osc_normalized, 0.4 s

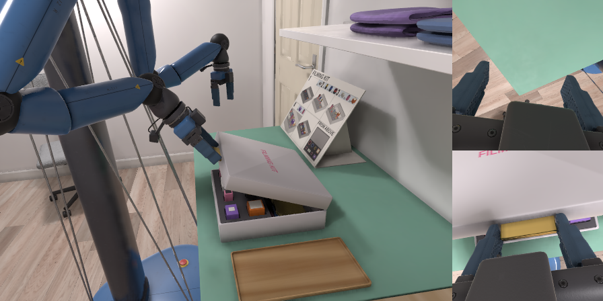R 255 -170 189, 61 0 -79, 0 -100 0, 70. L 338 326 187, 0 0 -100, -64 -77 0, 94. Base. Camera 224 -867 517, 8 90 -43, 99 -12 -6

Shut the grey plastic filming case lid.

[-0.097, 0.002, -0.246, -0.008, 0.151, 0.012, -0.43, 0.000, 0.000, 0.000, 0.000, 0.000, 0.000, -1.00, 0.000, 0.000, 0.000]
